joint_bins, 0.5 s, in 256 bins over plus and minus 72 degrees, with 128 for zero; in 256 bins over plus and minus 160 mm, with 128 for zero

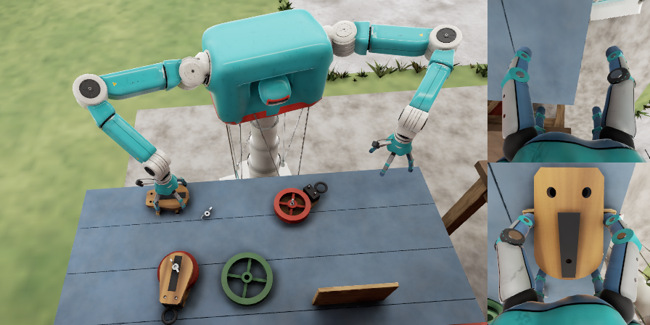R joints 49 101 -83 127 78 -54 -80, 279 -452 850, 0 0 -100, -53 85 1, 117, tips 0 -65 123, 65 0 123, 0 66 123, -66 0 123. L joints 77 77 -85 113 -88 72 -92, 416 339 928, -1 -1 -100, -79 -61 1, 126, tips 0 72 123, 72 0 123, 0 -72 123, -72 0 123. Torso joints 462. Base. Camera 975 -325 1944, -57 13 -81, 28 96 -4

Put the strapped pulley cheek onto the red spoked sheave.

134 131 133 131 136 120 134 196 128 153 127 90 128 121 128 90 121 166 128 121 128 128 128 128 128 128 128 255 128 128 128 128 128 128 128 128 128 128 128 128 128 128 128 128
